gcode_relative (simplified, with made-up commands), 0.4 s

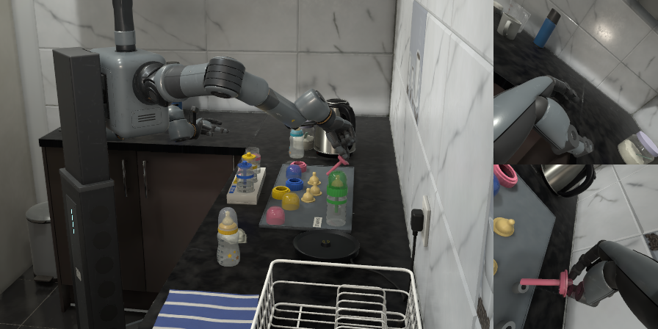R 570 -456 148, 24 -38 -89, 89 44 5, 0, tips 16 35 123, 25 58 125, 6 45 64, -14 42 57. L 477 167 108, 95 -20 -26, -21 -98 0, 68, tips 16 -4 124, 27 -88 125, 6 -89 125, -13 -40 67. Base. Camera -650 -1836 727, 50 81 -32, 85 -53 -1

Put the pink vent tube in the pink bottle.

T1 G91 G1 X-3.6 Y19.2 Z17.0 A-9.4 B-12.3 C-2.4 S0.0
T2 G91 G1 X0.0 Y0.0 Z0.0 A0.0 B0.0 C0.0 S68.2
